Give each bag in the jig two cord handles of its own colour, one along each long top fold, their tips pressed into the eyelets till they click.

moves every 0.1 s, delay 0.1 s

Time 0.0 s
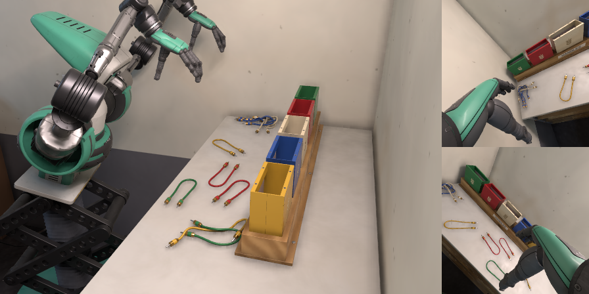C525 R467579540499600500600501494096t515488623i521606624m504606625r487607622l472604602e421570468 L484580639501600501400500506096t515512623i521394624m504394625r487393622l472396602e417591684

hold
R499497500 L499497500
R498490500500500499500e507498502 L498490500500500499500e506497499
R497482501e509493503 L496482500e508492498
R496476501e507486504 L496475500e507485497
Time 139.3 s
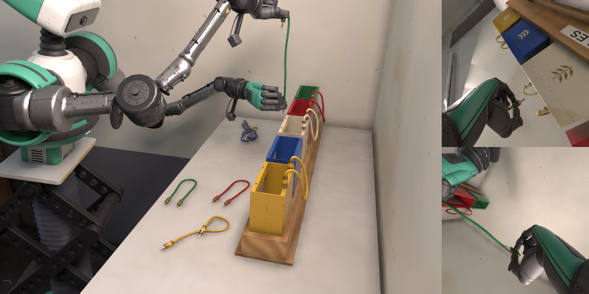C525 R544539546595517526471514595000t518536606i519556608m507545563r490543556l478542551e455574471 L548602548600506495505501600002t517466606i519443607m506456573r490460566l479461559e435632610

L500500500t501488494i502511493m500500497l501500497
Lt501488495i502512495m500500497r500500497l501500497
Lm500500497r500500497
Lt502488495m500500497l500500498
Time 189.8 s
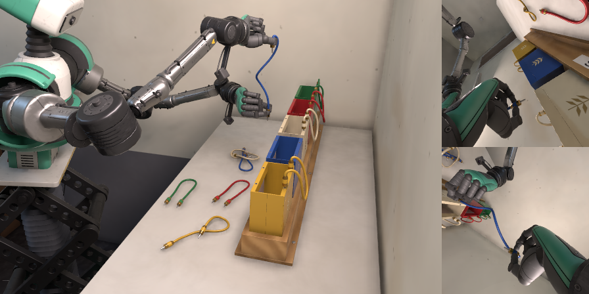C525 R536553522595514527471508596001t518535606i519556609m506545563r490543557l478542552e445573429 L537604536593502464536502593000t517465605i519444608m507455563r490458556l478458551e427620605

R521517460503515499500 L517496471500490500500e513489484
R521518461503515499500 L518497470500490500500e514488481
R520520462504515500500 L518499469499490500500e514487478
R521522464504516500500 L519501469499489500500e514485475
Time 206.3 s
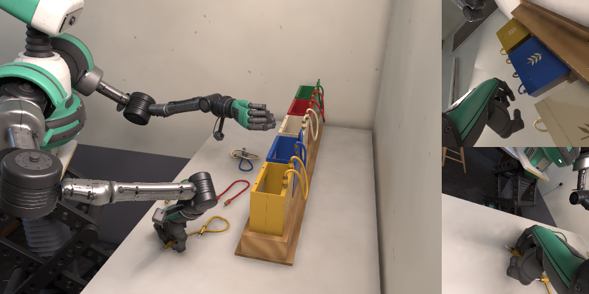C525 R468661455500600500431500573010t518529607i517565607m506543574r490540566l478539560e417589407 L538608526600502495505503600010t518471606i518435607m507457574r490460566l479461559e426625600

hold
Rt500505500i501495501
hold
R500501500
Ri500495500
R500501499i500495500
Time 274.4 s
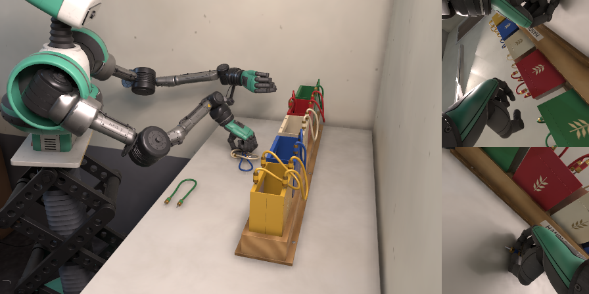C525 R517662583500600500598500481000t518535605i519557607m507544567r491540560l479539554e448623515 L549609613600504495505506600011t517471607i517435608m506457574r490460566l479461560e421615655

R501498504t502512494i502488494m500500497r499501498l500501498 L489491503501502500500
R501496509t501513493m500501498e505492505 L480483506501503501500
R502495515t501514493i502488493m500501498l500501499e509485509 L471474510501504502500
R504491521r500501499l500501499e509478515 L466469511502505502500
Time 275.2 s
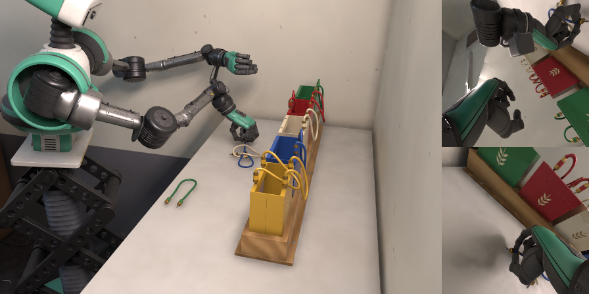C525 R520653596501600499598499483000t517536605i519556608m507545563r490541557l478541551e454607524 L528591619599508485515502599011t517471607i517435608m506457574r490460566l479461560e405604672

R498462496494490493500e515475482 L471474508502504501500
R497466492493487491500e514477477 L478479506501504501500
R497468491492485491500e511482474 L486486504
R496469490492485491500e509486476 L491491502
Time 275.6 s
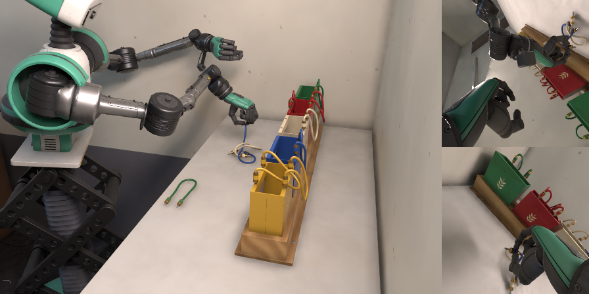C525 R519637594513599492599487499000t517536605i521556608m507545563r490543556l478542551e460597516 L516581622597510480520500598011t517471607i517435608m506457574r490460566l479461560e398598676

R496470490492486491500e508488477 L496496502500501500500
R496469489492486490500 L499498501
R496470488492486490500
R496468488492486490500
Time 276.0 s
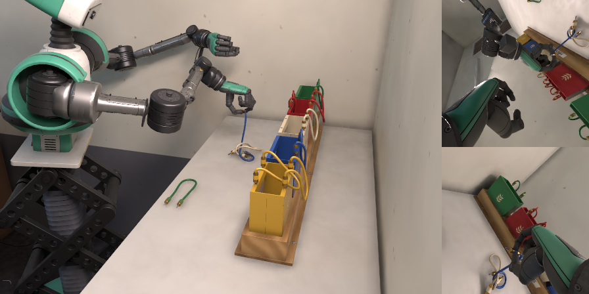C525 R518624589530594485594474522000t517536605i521556608m507545563r490543556l478542551e463592506 L515580622597511479521501598011t517471607i517435608m506457574r490460566l479461560e398598677

R495469488492486491500
R495469488492485491500
R496469488492485490500t504512494i501487491
R497470488492486490500
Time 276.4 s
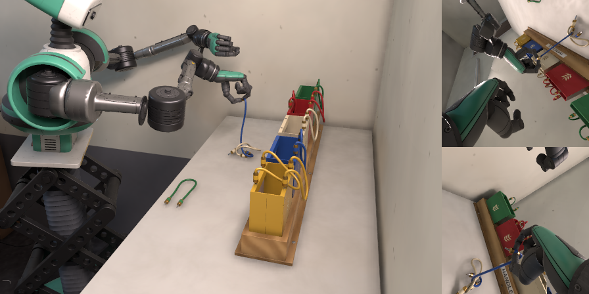C525 R517611584547587483582465544000t517536605i521556608m507545563r490543556l478542551e464587495 L515580622597510479521500598011t517471607i517435608m506457574r490460566l479461560e398598677

R497470488492486491500
R496470488492486491500
R496469488492486490500
R496470488492486490500
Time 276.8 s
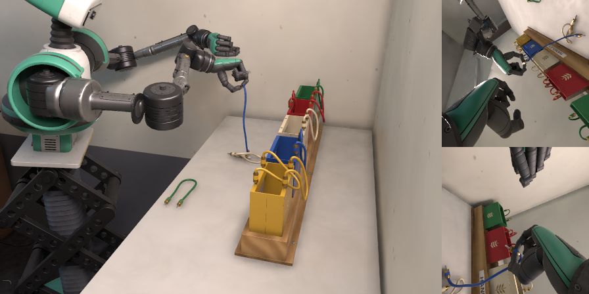C525 R517597579562577485566460564000t519536606i519556608m507545563r490543556l478542551e463582485 L515580622597510479521500598011t517471607i517435608m506457574r490460566l479461560e398598677

R497470488492486491500
R497469488492485491500
R497469489492485490500
R497471489493487491500
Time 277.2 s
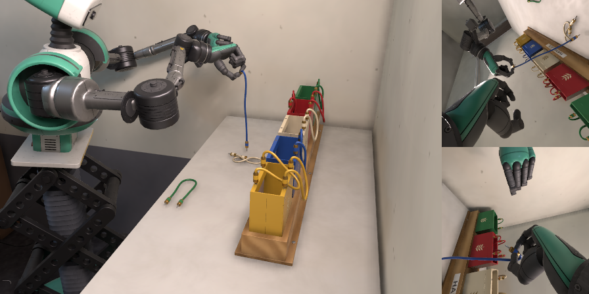C525 R516584574575565491544460581000t519536606i519556608m507545563r490543556l478542551e460577475 L515580622597510479521500598011t517471607i517435608m506457574r490460566l479461560e398598677

R498477492494489493500
R499482494496492495500e493490486
R499488496497494496500
R499492497
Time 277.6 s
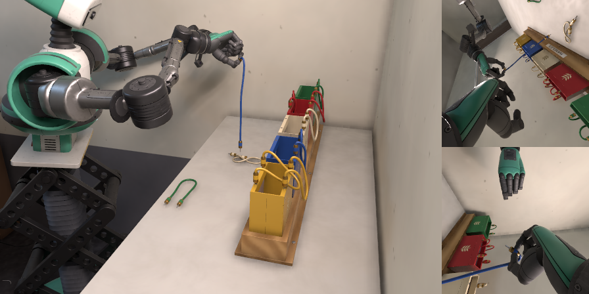C525 R515574571582557498528463589000t519536606i519556608m507545563r490543556l478542551e457573468 L515580622597510479521500598011t517471607i517435608m506457574r490460566l479461560e398598676

R499497499499498499500
R500499500
hold
hold
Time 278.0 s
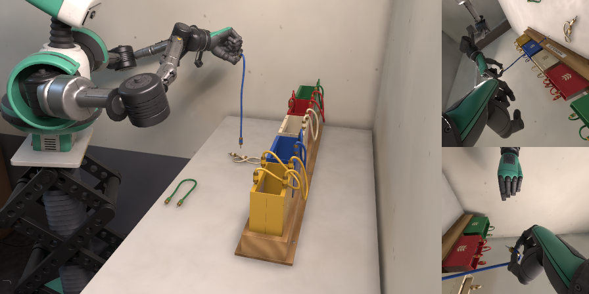C525 R515573571583555499525464590000t519536606i519556608m507545563r490543556l478542551e457573468 L515580622597510479521500598011t517471607i517435608m506457574r490460566l479461560e398598676

hold
hold
hold
hold
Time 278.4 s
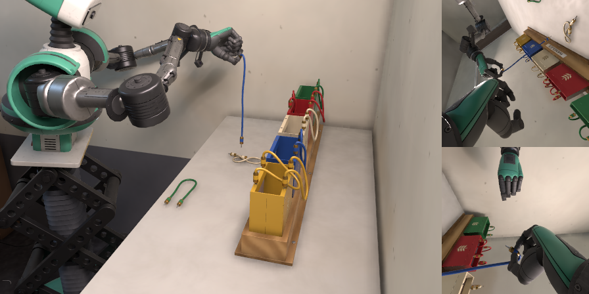C525 R515573571583555499525464590000t519536606i519556608m507545563r490543556l478542551e457573468 L515580622597510479521500598011t517471607i517435608m506457574r490460566l479461560e398598676

hold
hold
Rt500512494
hold
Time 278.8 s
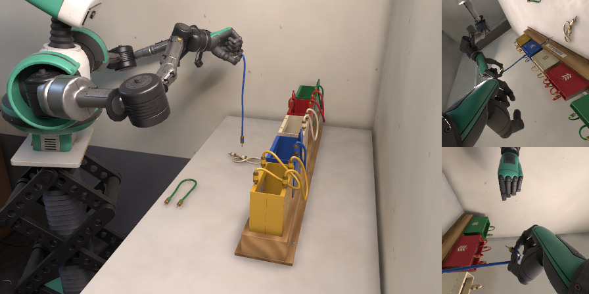C525 R515573571583555499525464590000t519536606i519556608m507545563r490543556l478542551e457573468 L515580622597510479521500598011t517471607i517435608m506457574r490460566l479461560e398598676

hold
hold
hold
hold
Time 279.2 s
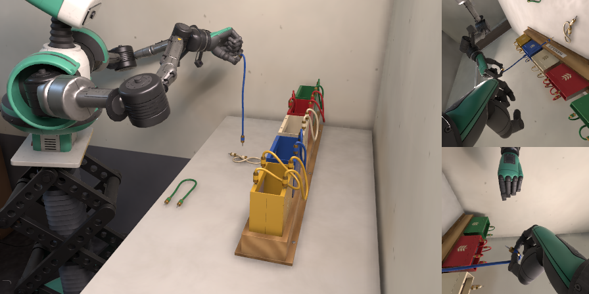C525 R515573571583555499525464590000t518536606i519556608m507545563r490543556l478542551e457573468 L515580622597510479521500598011t517471607i517435608m506457574r490460566l479461560e398598676

hold
hold
hold
hold
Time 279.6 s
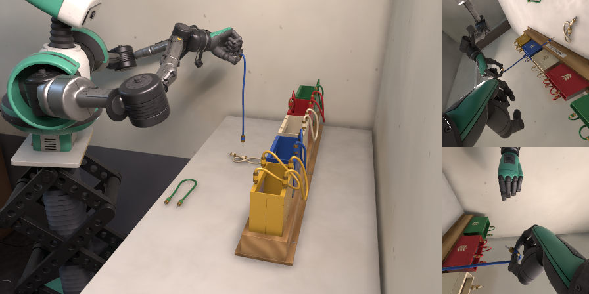C525 R515573571583555499525464590000t518536606i519556608m507545563r490543556l478542551e457573468 L515580622597510479521500598011t517471607i517435608m506457574r490460566l479461560e398598676

hold
hold
hold
hold
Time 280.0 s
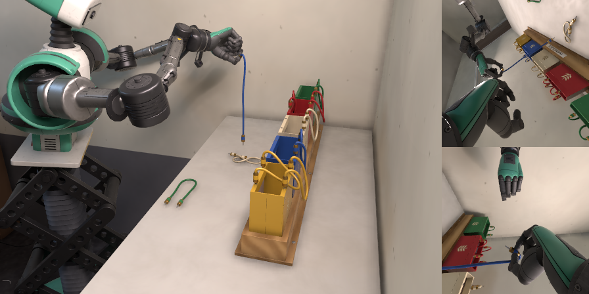C525 R515573571583555499525464590000t518536606i519556608m507545563r490543556l478542551e457573468 L515580622597510479521500598011t517471607i517435608m506457574r490460566l479461560e398598676

hold
hold
hold
hold
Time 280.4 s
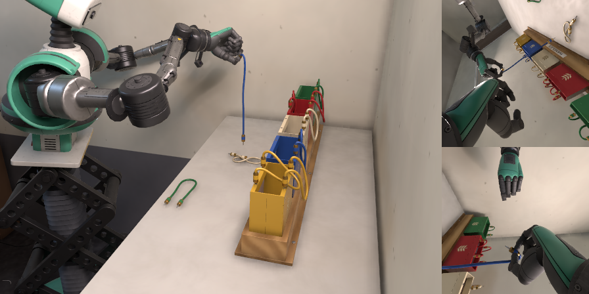C525 R515573571583555499525464590000t518536606i519556608m507545563r490543556l478542551e457573468 L515580622597510479521500598011t517471607i517435608m506457574r490460566l479461560e398598676

hold
hold
R501496497499497498500
R502493493497494496500 L500500498
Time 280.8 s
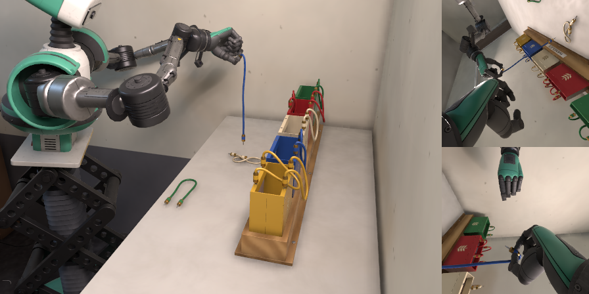C525 R515573571583555499525464590000t518536606i519556608m507545563r490543556l478542551e457573467 L515580622597510479521500598011t517471607i517435608m506457574r490460566l479461560e398598676

R503489489494490493500 L499504490500502500500
R504487486492487491500 L499509479500505500500
R505485485492485490500t501512495i503486490 L499516468501508500500
R505486485492485490500 L499519459501510500500e516513490
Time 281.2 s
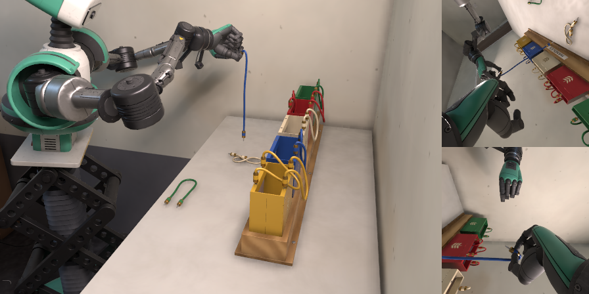C525 R517568567588546508507470595000t518536606i519556608m507545563r490543556l478542551e452571459 L515582617596511474526500597011t517471607i517435608m506457574r490460566l479461560e401601675

R505486485492485490500 L499520454500511500500e519514487
R505486485491485491500 L499519453500511500500e520515485
R505484484491485490500 L500518454500511500500e522515482
R505485484492484490500 L501517454500512500500e524514480
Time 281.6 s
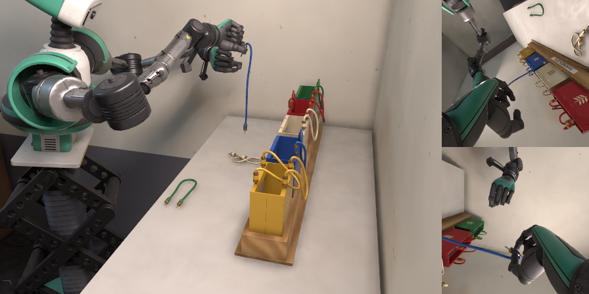C525 R519562561591535523482483597000t518536606i519556608m507545563r490543556l478542551e446567452 L515591597591511460540500591011t517471607i517435608m506457574r490460566l479461560e409607668

R506485485492484490500 L502515453500512500500e525512477
R506485486492485490500 L503514452500511500500e526511475
R506485486492485490500 L504511451500511500500e527508472
R505485486492485490500 L505510452500511500500e527506471
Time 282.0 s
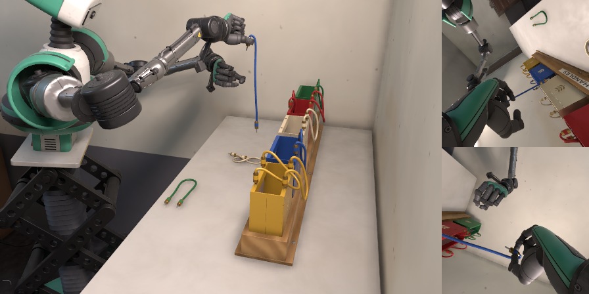C525 R522554554588523540459500591000t518536606i519556607m507545563r490543556l478542551e444568450 L516598574582511444557500582011t517471607i517435608m506457574r490460566l479461560e420611658

R504486489493486491500 L505506459500509500500
R503490491495489493500 L505504468500507500500
R502493495496493495500 L504501479500505500500
R501495497497496497500 L502500486500503500500
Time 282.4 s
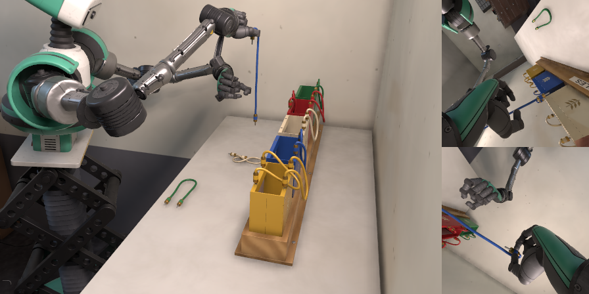C525 R524550551584518552446511584000t518536606i519556607m507545563r490543556l478542551e446571452 L518600560575511435565500576011t517471607i517435608m506457574r490460566l479461560e429612648

hold
hold
L500500500
hold
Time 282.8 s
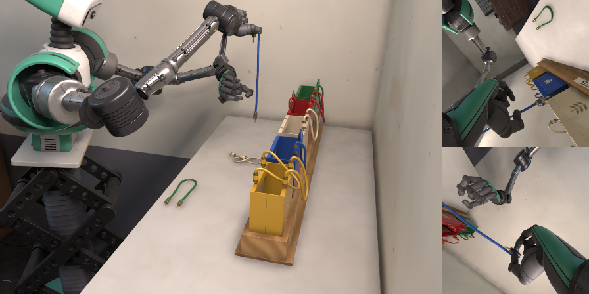C525 R524549550583518553444513582000t518535606i519556607m507545563r490543556l478542551e447571452 L518600558574511434566500575011t517471607i517435608m506457574r490460566l479461560e429612647

hold
hold
hold
hold
